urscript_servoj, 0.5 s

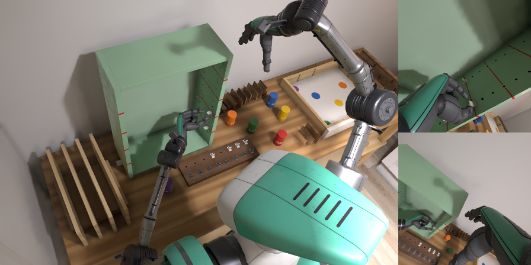R joints 157 37 -91 77 -77 103 -139, 467 -170 557, 0 0 -100, 100 0 0, 96, tips 15 -12 123, 21 106 124, 4 106 125, -13 107 122, -28 104 102. L joints 38 16 -37 105 44 -28 80, 562 -105 207, 5 -100 -1, -100 -5 5, 9, tips 15 -30 124, 16 -64 126, 7 -43 74, -10 -40 66, -22 -39 59. Torso joints 193. Base. Camera -32 327 1126, 47 -34 -81, -46 -88 10
servoj([2.7330, 0.6445, -1.5887, 1.3444, -1.3521, 1.8025, -2.4176]) # right
rq_move(0) # right
set_thumb([0.015, -0.012, 0.123]) # right
set_index([0.021, 0.106, 0.124]) # right
set_middle([0.004, 0.106, 0.125]) # right
set_ring([-0.013, 0.107, 0.122]) # right
set_little([-0.028, 0.104, 0.102]) # right
servoj([0.6648, 0.2876, -0.6448, 1.8314, 0.7732, -0.4899, 1.4022]) # left
rq_move(232) # left
set_thumb([0.015, -0.030, 0.124]) # left
set_index([0.016, -0.064, 0.126]) # left
set_middle([0.007, -0.043, 0.074]) # left
set_ring([-0.010, -0.040, 0.066]) # left
set_little([-0.022, -0.039, 0.059]) # left
set_torso([0.193])
set_base([0.000, 0.000, 0.0000])

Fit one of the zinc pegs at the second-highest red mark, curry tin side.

servoj([2.7318, 0.6467, -1.5892, 1.3463, -1.3524, 1.8015, -2.4178]) # right
servoj([0.5883, 0.4009, -0.6691, 2.0020, 0.6952, -0.5132, 1.3346]) # left
set_index([0.016, -0.063, 0.126]) # left
set_little([-0.021, -0.039, 0.059]) # left
set_base([0.000, 0.000, 0.0001])
